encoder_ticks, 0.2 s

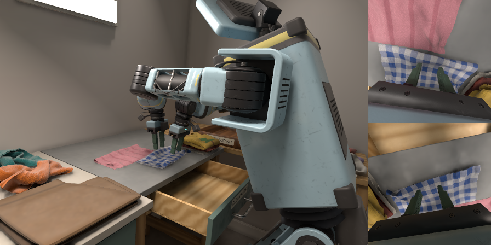R joints 95 21 -87 108 63 -90 81, 440 -32 865, 16 2 -99, -9 100 0, 40. L joints 114 0 -110 62 107 -75 -115, 531 -21 866, -12 -1 -99, 10 -99 0, 40. Torso joints 436. Base. Camera -157 792 1192, 55 -81 -19, -82 -57 7
3127,2282,1058,3277,2769,1021,2971,40,3340,2047,792,2758,3263,1192,738,40,436,0,0,2048

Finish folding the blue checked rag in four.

3117,2282,1048,3269,2748,1034,2969,40,3327,2043,790,2743,3256,1197,730,40,436,0,0,2048
